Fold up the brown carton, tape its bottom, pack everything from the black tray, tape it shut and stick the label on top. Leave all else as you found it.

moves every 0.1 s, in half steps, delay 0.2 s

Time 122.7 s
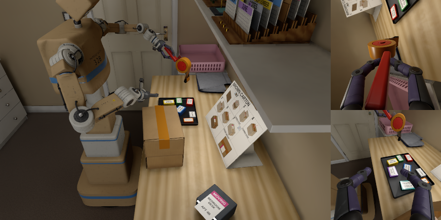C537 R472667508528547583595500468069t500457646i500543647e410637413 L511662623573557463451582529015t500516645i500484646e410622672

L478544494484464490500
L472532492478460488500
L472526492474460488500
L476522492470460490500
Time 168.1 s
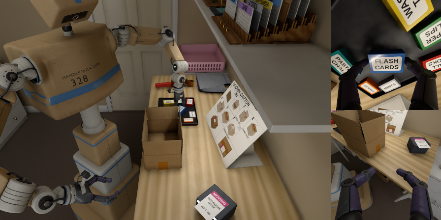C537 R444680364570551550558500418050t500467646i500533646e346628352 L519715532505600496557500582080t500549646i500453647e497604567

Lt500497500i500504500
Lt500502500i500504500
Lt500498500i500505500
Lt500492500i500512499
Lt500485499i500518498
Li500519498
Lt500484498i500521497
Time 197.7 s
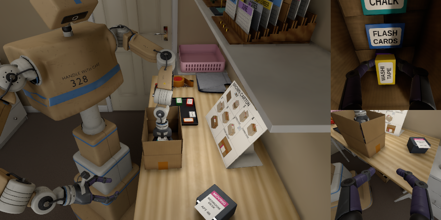C537 R444680363570550550558500418050t500467646i500533646e346628352 L491708434500599484600500500040t500528646i500471647e497609491

Lt500511500i500490500
Lt500518500i500483500
Lt500514500i500487500
hold
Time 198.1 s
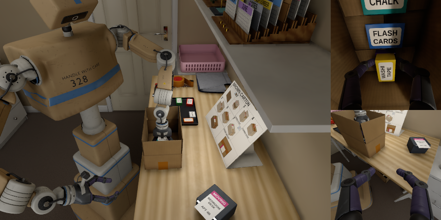C537 R444680363570550550558500418050t500467646i500533646e346628352 L491708434500599484600500500056t500536646i500464647e497609491

hold
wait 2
L499496503
L498486504e501486494
L499466506
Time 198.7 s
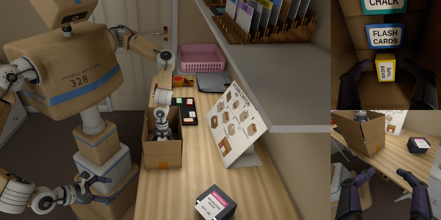C537 R444680363570550550558500418050t500467646i500533646e346628352 L491708434500599484600500500077t500547646i500454647e497609491

L500436510
L500402514
L504382527495502503500
L508374543487504506500
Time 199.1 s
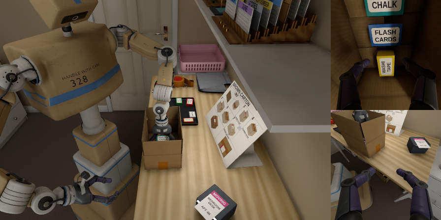C537 R444680363570550550558500418050t500467646i500533646e346628352 L491699435500599484600500500077t500547646i500454647e500600493

L515380568478502510500
L524390588472500512500
L532410607472498512500e519466683
L537432615477492513500
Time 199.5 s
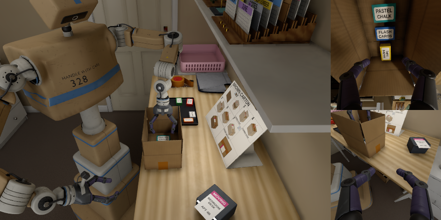C537 R444680363570550550558500418050t500467646i500533646e346628352 L493674445496596472600504499077t500547646i500454647e510588519

L544450625485484513500
L550470630491476511500
L553490631497470509500
L555508630502466511500
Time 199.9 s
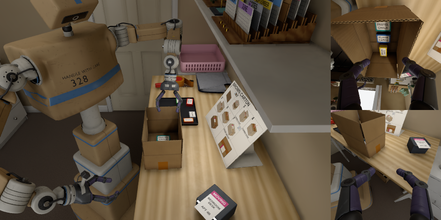C537 R444680364570550550558500418050t500467646i500533646e346628352 L502661469492590458599511506077t500547646i500454647e505586555

L555522627507462510500
L554534625510458510500
L552544622514456510500
L553552619517452510500
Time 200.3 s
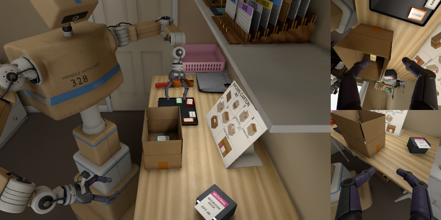C537 R444680364570550550558500418050t500467646i500533646e346628352 L514663495497590457593518531077t500547646i500454647e493589575

L551558618518448509500
L549562614518446509500
L547564611521444510500
L547566611524440510500
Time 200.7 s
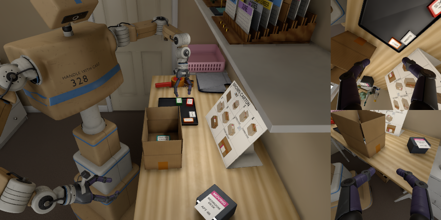C537 R444680364570551550558500418050t500467646i500533646e346628352 L525675520502595468575520563077t500547646i500454647e488591581

L543564606526438506500e521508481
L541560603527438504500e524508474
L535548587524446500500e522508473
L525536561519460499500
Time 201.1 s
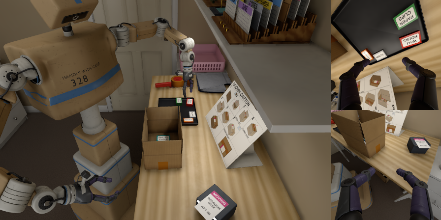C537 R444680364570551550558500418050t500467646i500533646e346628352 L535690544506599485540511591077t500547646i500454647e491593578

L514518531512476497500
L503506512
hold
hold
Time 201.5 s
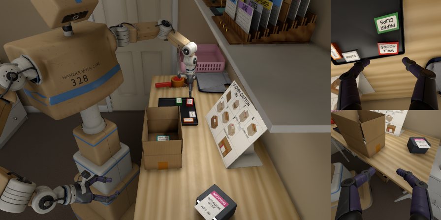C537 R444680364570551550558500418050t500467646i500533646e346628352 L540697556508600498515501599077t500547646i500454647e493594575

L499496498
L499500498t500505500i500494500
L502508499
L502522499t500504500
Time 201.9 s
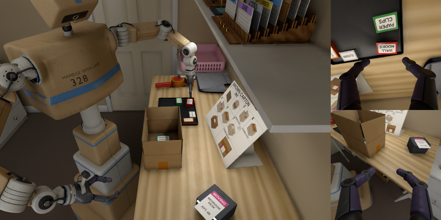C537 R444680364570551550558500418050t500467646i500533646e346628352 L540697556508600499515500599077t500547646i500454647e493594574

L503538498
L503546498500498500500
L503546498
L500544500
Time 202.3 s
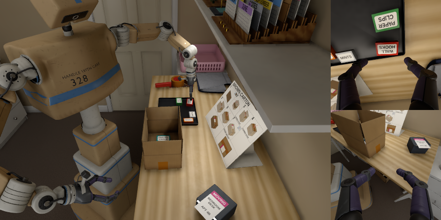C537 R444680364570551550558500418050t500467646i500533646e346628352 L541703556508600499515500599087t500552646i500448647e496598570

L497540499
L497532499
L497520499
L498510501
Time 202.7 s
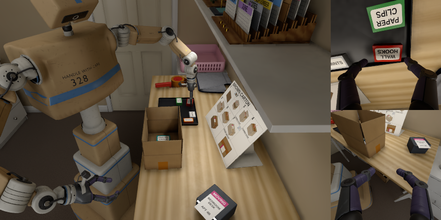C537 R444680364570551550558500418050t500467646i500533646e346628352 L541713555507600499515500599088t500552646i500448647e498603566

hold
hold
hold
hold
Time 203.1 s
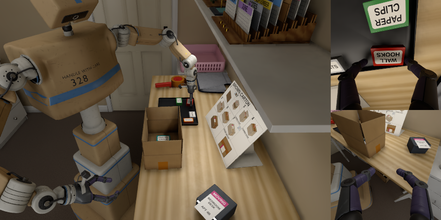C537 R444680364570551550558500418050t500467646i500533646e346628352 L541715555508600499515500599088t500552646i500448647e498605565

hold
L496496498
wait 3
Lt500492500i500504500
hold
Lt500495500i500505500
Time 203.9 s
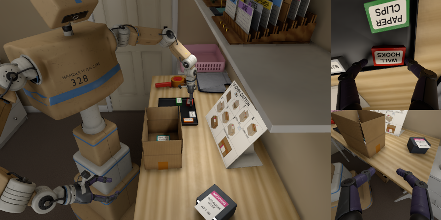C537 R444680364570551550558500418050t500467646i500533646e346628352 L541715555508600499515500599085t500550646i500449647e498604565

Li500505500
Lt500501500i500505500
Lt500505500i500505500
Li500505500
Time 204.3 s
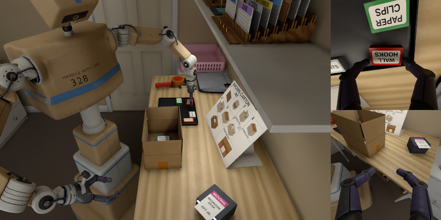C537 R444680364570551550558500418050t500467646i500533646e346628352 L541715555508600499515500599074t500546646i500455647e498604565

Li500505500
Li500505500
Li500505500
Li500505500
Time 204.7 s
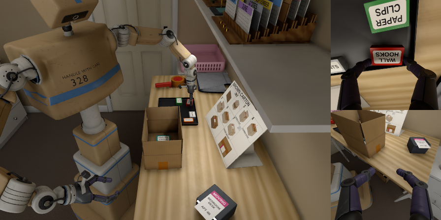C537 R444680364570551550558500418050t500467646i500533646e346628352 L541715555508600499515500599073t500550646i500460647e498604565

Li500505500
Li500505500
Lt500494500i500504499
Lt500488500i500511498
Lt500483499i500518496
Lt500484499i500521495
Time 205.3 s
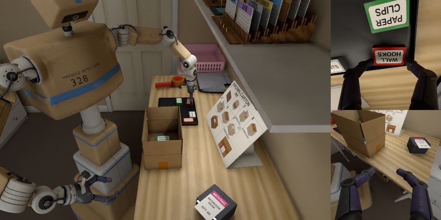C537 R444680364570551550558500418050t500467646i500533646e346628352 L541715555508600499515500599069t500549646i500465647e498604565

L497496499t500484499i500522495
hold
hold
L497494499
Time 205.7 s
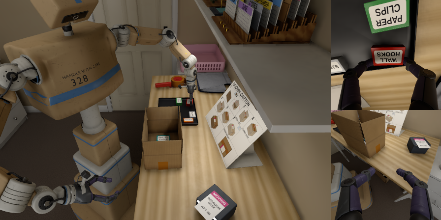C537 R444680364570551550558500418050t500467646i500533646e346628352 L541715555508600499515500599066t500547646i500465647e498604565

hold
L499484498500502500500
L503464493498504501500
L512444475495516503500
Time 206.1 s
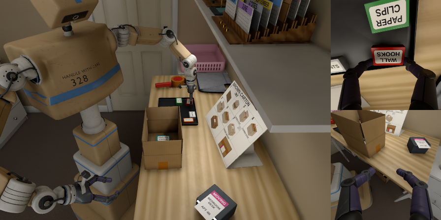C537 R444680364570551550558500418050t500467646i500533646e346628352 L541714555508600499515500599066t500547646i500465647e498604565

L523432448488532508500
L526426424484548509500
L520422406479558505500
L504414400478562500500
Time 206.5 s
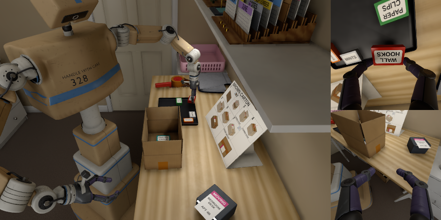C537 R444680364570551550558500418050t500467646i500533646e346628352 L545701545503599490535508593066t500547646i500465647e500598564

L482406403477560494500e500456507
L460400409479556490500e488456528
L443404413480548489500e483464536
L433412413480542489500
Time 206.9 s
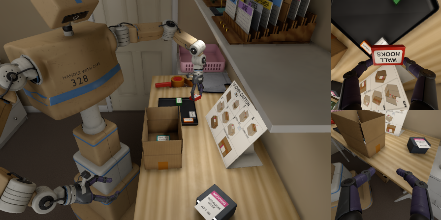C537 R444680364570551550558500418050t500467646i500533646e346628352 L543683524499597474572519567066t500547646i500465647e500590565

L425416408483540490500
L418426408486536490500
L416438405487532492500
L411448398488532493500
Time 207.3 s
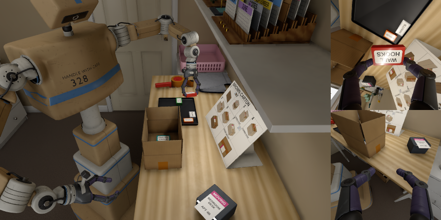C537 R444680364570550550558500418050t500467646i500533646e346628352 L529665505498593464589517542066t500547646i500465647e496586571

L412460396492530496500e528478456
L412478393496526498500e539478430
L412492386501526497500e548480404
L418514387505522497500e548486375
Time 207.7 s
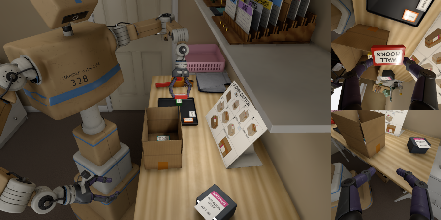C537 R444680364570551550558500418050t500467646i500533646e346628352 L510657483495592460597514520066t500547646i500465647e501582562

L426534388509520496500e541494351
L437556393517518493500
L452578402526516489500
L466600419531512489500
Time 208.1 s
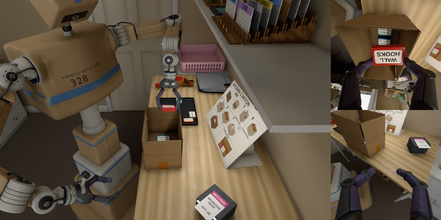C537 R444680363570551550558500418050t500467646i500533646e346628352 L495664460493595469599510506066t500547646i500465647e510580532

L480618436530508487500
L492622460522506490500
L495622479512502492500e462578424
L500606493504500495500e471566457
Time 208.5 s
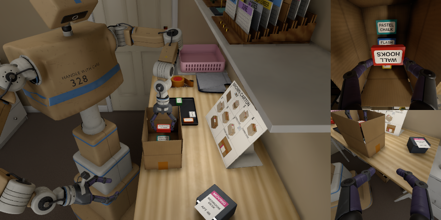C537 R444680363570550550558500418050t500467646i500533646e346628352 L491688446498600491600502500066t500547646i500465647e504592498

L501580502
L501552502
L501530504
L501514504
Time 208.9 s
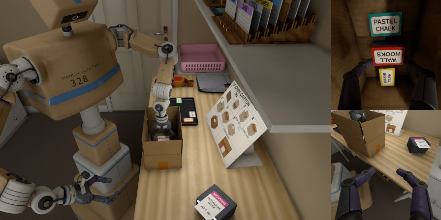C537 R444680363570551550558500418050t500467646i500533646e346628352 L491706444500600493600500499066t500547646i500465647e499603492

hold
hold
hold
hold
hold
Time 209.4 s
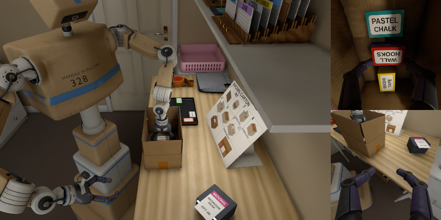C537 R444680363570550550558500418050t500467646i500533646e346628352 L491708444500600492600500499066t500547646i500465647e499604492

L501498504
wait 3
Lt500492499i500511498
Lt500501500i500501500
Lt500502500i500498500
Lt500504500i500496500
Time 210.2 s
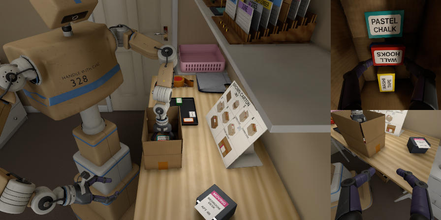C537 R444680363570550550558500418050t500467646i500533646e346628352 L491708445500600492600500499067t500547646i500464647e499604492

Lt500508500i500486500
Li500486500
Lt500501500i500491500
Lt500495500
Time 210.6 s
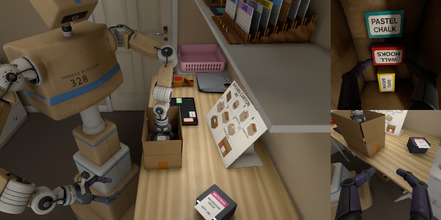C537 R444680363570550550558500418050t500467646i500533646e346628352 L491708445500600492600500499083t500554646i500455647e499604492

hold
L499496503
L499488503
L499474503
